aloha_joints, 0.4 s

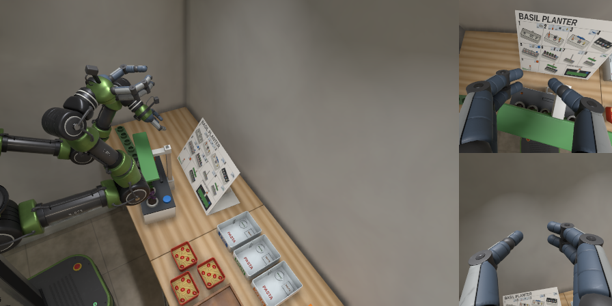R joints 8 78 129 34 -98 103, 562 -246 798, 94 -25 22, -22 -97 -14, 37, tips 0 -28 146, 12 26 147, -12 26 147. L joints -16 57 94 34 -108 106, 722 -7 385, 60 -3 -80, -14 -99 -7, 38, tips 0 28 145, 12 -27 146, -12 -27 147. Torso joints 578. Base. Camera 263 -894 1221, 51 49 -71, 76 -64 11
[-0.283, 0.998, 1.637, 0.585, -1.884, 1.859, 0.30, 0.000, 0.028, 0.145, 0.012, -0.027, 0.146, -0.012, -0.027, 0.147, 0.142, 1.359, 2.252, 0.588, -1.703, 1.793, 0.29, 0.000, -0.028, 0.146, 0.012, 0.026, 0.147, -0.012, 0.026, 0.147, 0.578, 0.000, 0.000, 0.000]

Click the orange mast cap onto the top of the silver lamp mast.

[-0.284, 0.997, 1.644, 0.586, -1.888, 1.861, 0.30, 0.000, 0.028, 0.145, 0.012, -0.026, 0.146, -0.012, -0.027, 0.147, 0.141, 1.363, 2.256, 0.586, -1.709, 1.796, 0.29, 0.000, -0.029, 0.146, 0.012, 0.026, 0.147, -0.012, 0.026, 0.147, 0.578, 0.089, -0.030, 0.138]
